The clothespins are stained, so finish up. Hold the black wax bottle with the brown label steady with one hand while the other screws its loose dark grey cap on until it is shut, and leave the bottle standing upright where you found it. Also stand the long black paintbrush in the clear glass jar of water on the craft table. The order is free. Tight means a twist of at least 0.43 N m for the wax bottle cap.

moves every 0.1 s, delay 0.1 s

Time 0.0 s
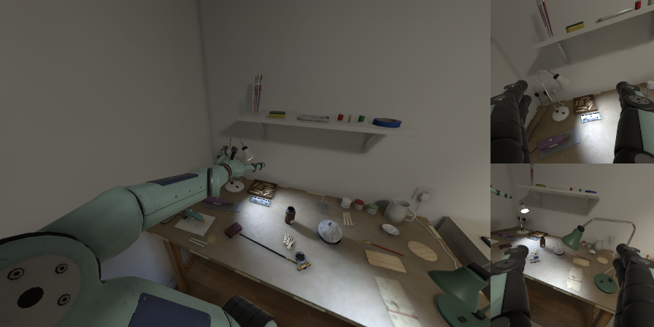C527 R622601250511512599599493490152t500408677i515590678m485590678e555535149 L496579412534516593590522463152t500592677i515409678m485409678e446545265

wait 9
L500501500
L501506499497500498500t500496500i500504500m500504500
L502513498492500496500t500493500i500508500m500508500
L504523496486500492500t500490500i500510500m500510500
L506533494480500489500t500490500i500510500m500510500
L508542493474498487500t500491500i500510500m500510500
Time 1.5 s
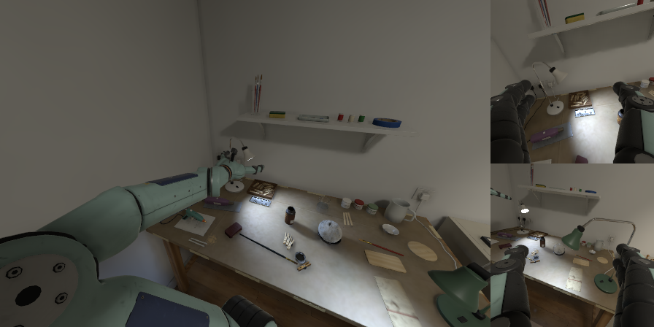C527 R622601250511512599599493490152t500408677i515590678m485590678e555535149 L497585411535524590591512461145t500585677i515418678m485418678e445546266

L509548493470496486500t500493500i500510500m500510500
L510550492469494486500t500494500i500510500m500510500
L509551492469491487500t500494500i500511500m500511500
L509551492469488488500t500493500i500511500m500511500
L510550492470486490500t500493500i500511500m500511500e528483534
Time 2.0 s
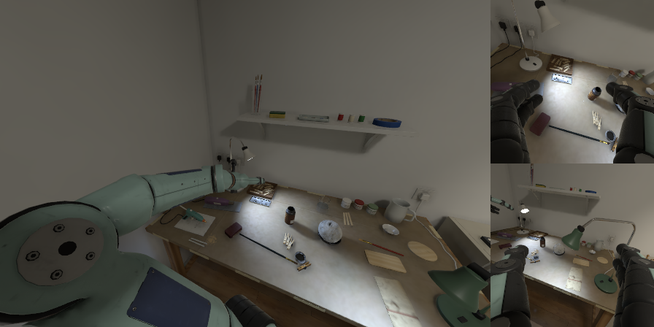C527 R622601250511512599599493490152t500408677i515590678m485590678e555535149 L501611406539558572592470475116t500572677i515433678m485433678e446543276

L510550493471483492500t500492500i500511500m500511500e535483537
L509550493471481495500t500492500i500511500m500511500e542483541
L510551493472480497500t500491499i500511497m500511497
L510551493474478499500t500491499i500512492m500512492
L510552493475477502500t500491500i500512488m500512488
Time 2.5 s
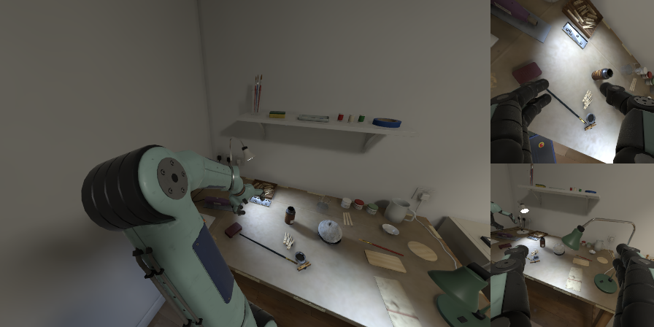C527 R622601250511512599599493490152t500408677i515590678m485590678e555535149 L506639401529585544586457526088t500560677i515450678m485450678e465535297

L510552493476476504500t500491500i500510485m500510485
L510549494478476506500t500490496i500510489m500510489
L510546494481477508500t500489490i500509494m500509494
L509539495484481508500t500489486i500510498m500510498
L507532496487484507500t500490486i500505500m500505500
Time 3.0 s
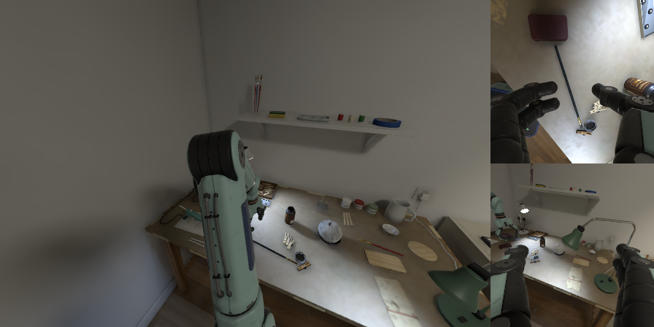C527 R622601250511512599599493490152t500408677i515590678m485590678e555535149 L510663397511598516569481570057t500547674i515467661m485467661e486537324

L504521497492489505500t500491491i500505500m500505500
L502511498496494503500t500492496i500504500m500504500
L501504499t500493499
Lt500494500
Lt500494500
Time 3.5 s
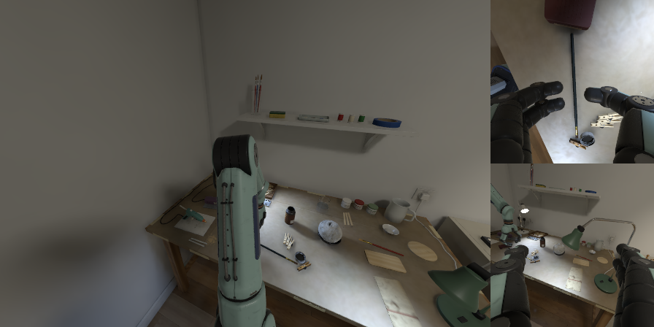C527 R622601250511512599599493490152t500408677i515590678m485590678e555535149 L513676395500600500553500585031t500530658i515477660m485477660e493543337

Lt500498500i500501500m500501500
Li500500501m500500501
L500503500i500501500m500501500
L500508500t500499500i500499500m500499500
L500516500t500498500
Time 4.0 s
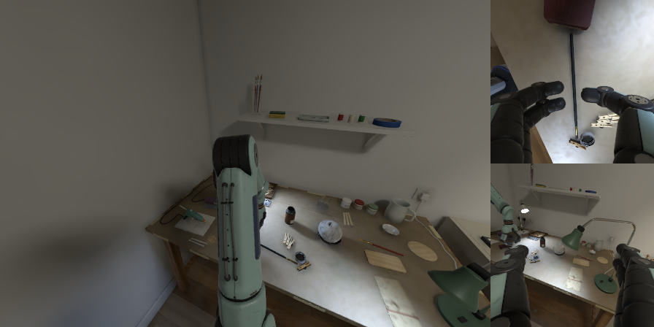C527 R622601250511512599599493490152t500408677i515590678m485590678e555535149 L513677395500600500553500585026t500526658i515478660m485478660e493543337

L500523500
L500527501
L500529501
L500527500i500501500m500501500
L500523500
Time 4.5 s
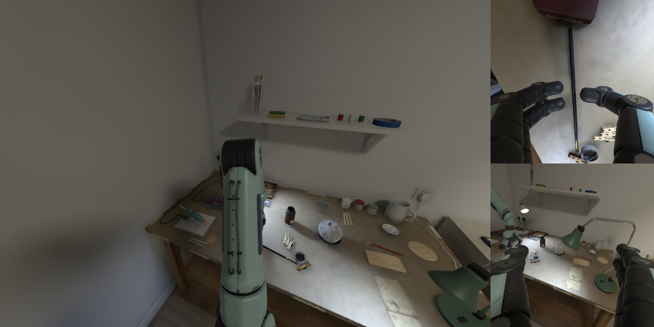C527 R622601250511512599599493490152t500408677i515590678m485590678e555535149 L513689395500600500553500585025t500524658i515477660m485477660e497548345

L500517500
L500513500
L500509500
L500506500
L500503500
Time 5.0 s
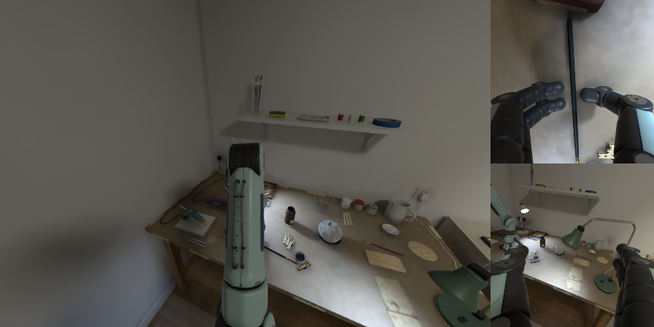C527 R622601250511512599599493490152t500408677i515590678m485590678e555535149 L513698395500600500553500585024t500524658i515478660m485478660e499553350

Li500499501m500499501
Lt500500501
hold
Li500500501m500500501
Lt500496501i500504501m500504501
hold
Lt500496500i500505500m500505500
Lt500497500i500505500m500505500
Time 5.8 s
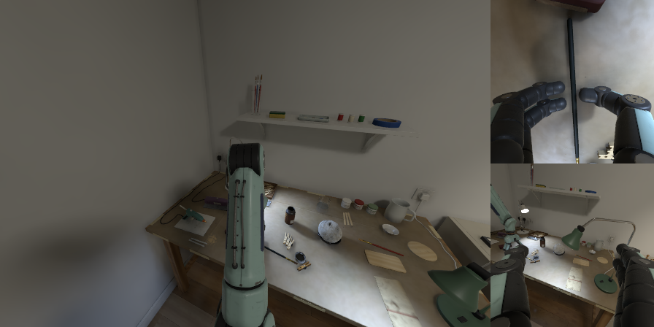C527 R622601250511512599599493490152t500408677i515590678m485590678e555535149 L513698396500600500553500585020t500522658i515479660m485479660e500553351

Lt500497500i500505500m500505500
Li500504501m500504501
Lt500497501i500504501m500504501
Lt500497501i500504501m500504501
Lt500496500i500504500m500504500
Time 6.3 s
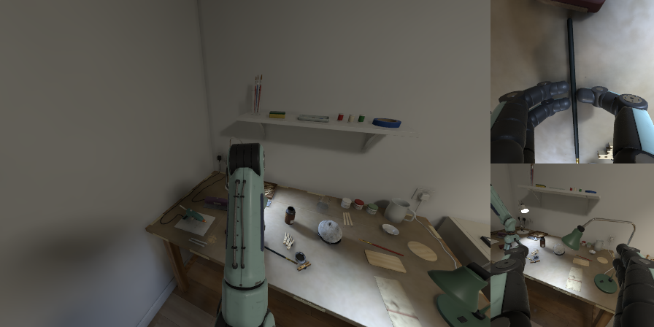C527 R622601250511512599599493490152t500408677i515590678m485590678e555535149 L513698396500600500553500585008t500517658i515487660m485487660e500553351

Lt500496500i500505500m500505500
Lt500496500m500504500
Lt500500499i500499500m500501500
Lt500499499i500501499m500501499
L500503500
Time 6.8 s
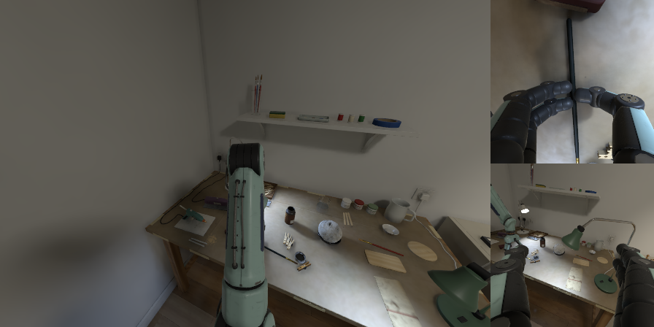C527 R622601250511512599599493490152t500408677i515590678m485590678e555535149 L513698396500600500553500585001t500514658i515490660m485490660e499553351

L500498500t500497500i500502500m500502500
L500493500
L500489500t500498499
L500487500t500497498i500503499m500503499
L500486500t500496498
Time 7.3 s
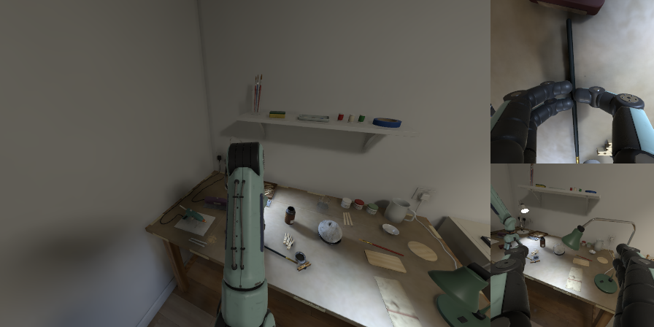C527 R622601250511512599599493490152t500408677i515590678m485590678e555535149 L513695395500600500553500585000t500513658i515491660m485491660e499551349

L500484500
L501482500t500495497i500504498m500504498
L501480500
L500482500
L499485500
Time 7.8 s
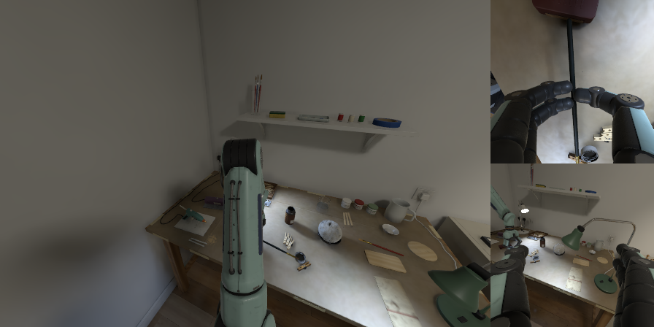C527 R622601250511512599599493490152t500408677i515590678m485590678e555535149 L513687395500600500553500585000t500513659i515491660m485491660e496547343

L500491500
hold
hold
L503495502500503499500
L508488504501506497500
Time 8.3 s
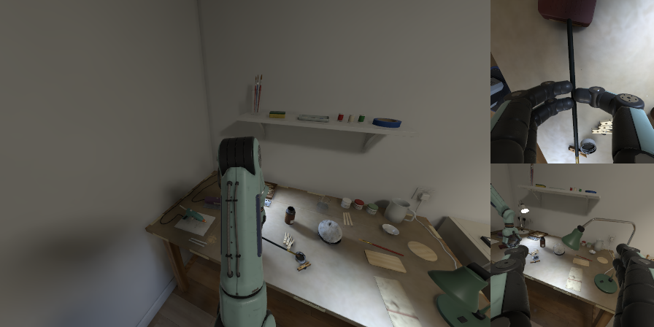C527 R622601250511512599599493490152t500408677i515590678m485590678e555535149 L513682395500600500553500585000t500513659i515491660m485491660e495545340

L516479508504511495500
L522471512505516492500
L528462516507520490500
L532457518508522489500
L534455518510522490500
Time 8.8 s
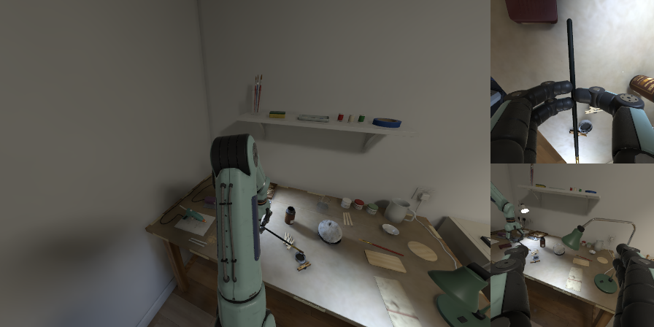C527 R622601250511512599599493490152t500408677i515590678m485590678e555535149 L523670401512599506571487570000t500513658i515491660m485491660e492542334

L534455518511523490500
L534456518512523490500
L535457520513522490500
L537461521514522491500
L540466522515522491500
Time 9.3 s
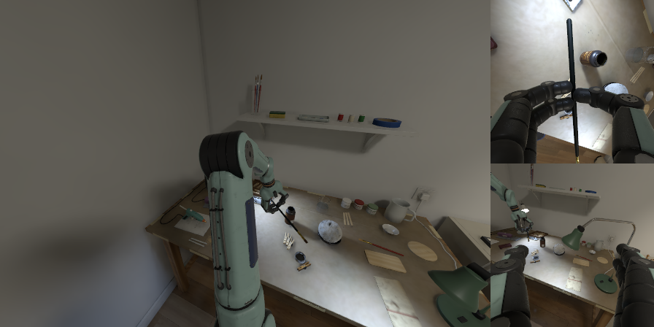C527 R622601250511512599599493490152t500408677i515590678m485590678e555535149 L542646411534593516588463531000t500513658i515491660m485491660e489538327

L543472523516521492500
L546477525517520492500
L549481527519519492500
L550484527520518493500
L550485527520518494500
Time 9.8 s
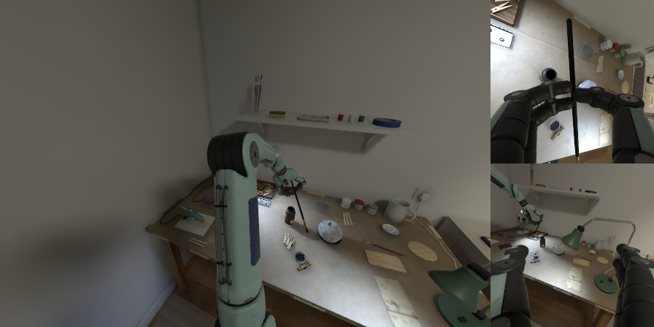C527 R622601250511512599599493490152t500408677i515590678m485590678e555535149 L566630424554580525584449483000t500513658i515491660m485491660e493541332

L550484527521517494500
L550485528522516494500
L549485528523515494500e509518526
L549485528523514494500e508521528
L549485528524513495500e509524529
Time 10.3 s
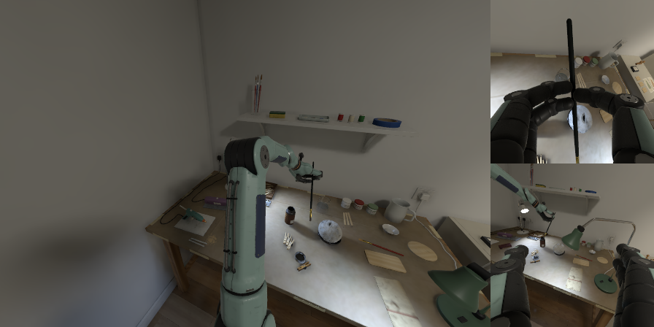C527 R622601250511512599599493490152t500408677i515590678m485590678e555535149 L594621438571563533567456440000t500513658i515491660m485491660e500548344

L551485528525512495500
L550485528525511495500
L546486526524509496500
L541487524522507496500
L533490518517505497500
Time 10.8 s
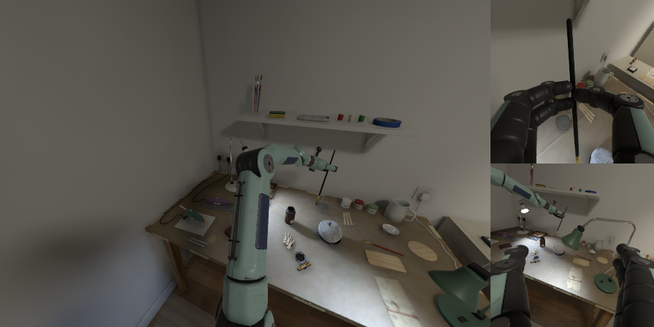C527 R622601250511512599599493490152t500408677i515590678m485590678e555535149 L620613452583541538548485413000t500513658i515491660m485491660e507562359

L522494513512503498500
L511497507507502498500
L504499503
hold
hold
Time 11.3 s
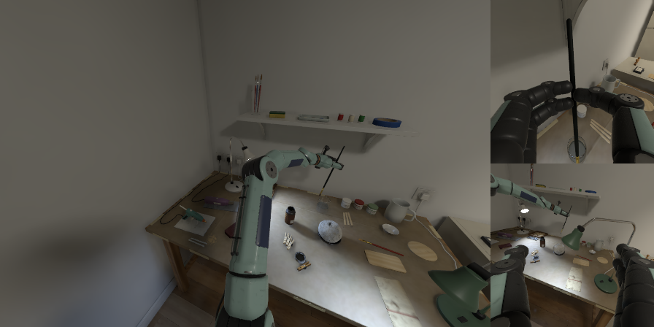C527 R622601250511512599599493490152t500408677i515590678m485590678e555535149 L631609458586531540542500409000t500513658i515491660m485491660e511572366

hold
hold
L504502502
L509504504
L516508508
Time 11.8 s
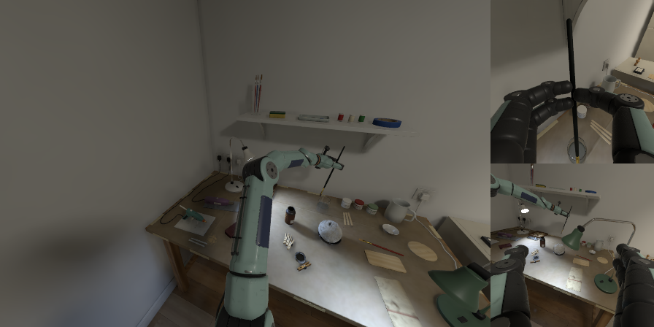C527 R622601250511512599599493490152t500408677i515590678m485590678e555535149 L632610459586531540542500409000t500513658i515491660m485491660e512572367

L521511511
L522516512
L520520510
L513524507
L507526504
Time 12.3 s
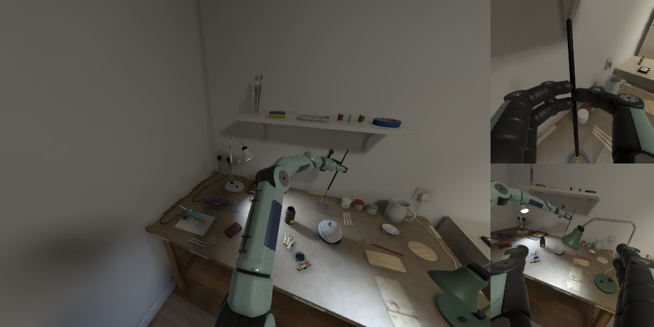C527 R622601250511512599599493490152t500408677i515590678m485590678e555535149 L642618464586531539541500409000t500513658i515491660m485491660e523582370

L503527502500499502500
L502528501499500503500
L503527500498500503500
L502528501498500504500
L502527501498500505500
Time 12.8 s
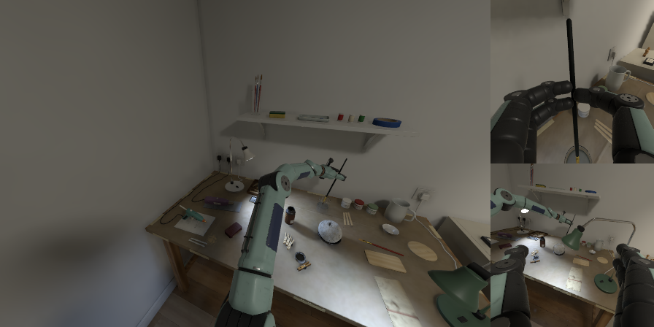C527 R622601250511512599599493490152t500408677i515590678m485590678e555535149 L644633465585535539542500409000t500513658i515491660m485491660e526590373

L503525501498500505500
L503523501498500504500
L502518501498499503500
L501513500499499503500
L501507500500500502500
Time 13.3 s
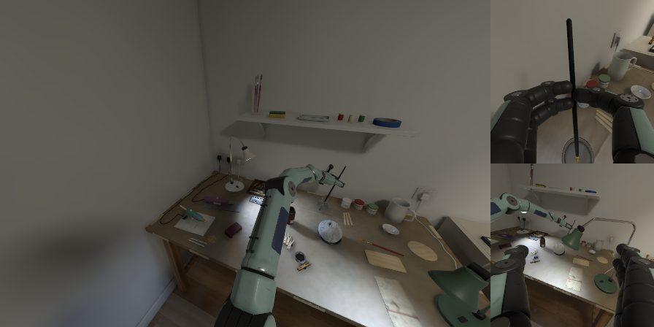C527 R622601250511512599599493490152t500408677i515590678m485590678e555535149 L645645465582543538542500409000t500513658i515491660m485491660e532595373

hold
hold
hold
hold
Lt500496498i500503499m500503499
Lt500499500i500501500m500501500
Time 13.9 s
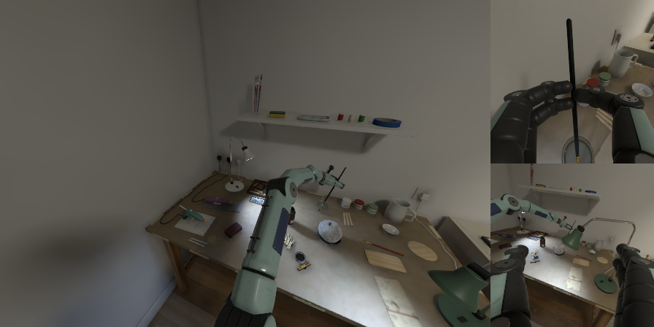C527 R622601250511512599599493490152t500408677i515590678m485590678e555535149 L645646466582544538542500409000t500513658i515491660m485491660e533595373

Lt500501500i500499500m500499500
hold
Lt500501500i500498500m500498500
Lt500502500i500497500m500497500
Lt500505500i500493500m500493500
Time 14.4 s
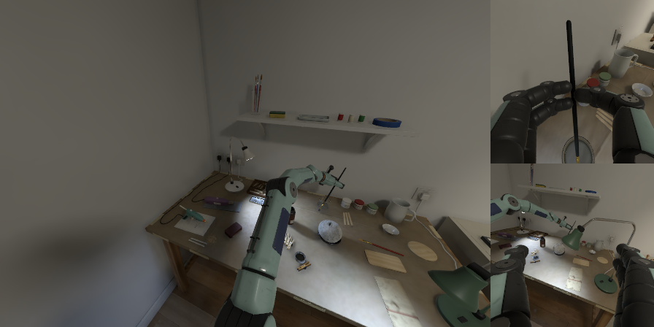C527 R622601250511512599599493490152t500408677i515590678m485590678e555535149 L645646466582544538542500409002t500514659i515490660m485490660e533595373

Lt500508500i500490500m500490500
hold
Lt500503500
hold
hold
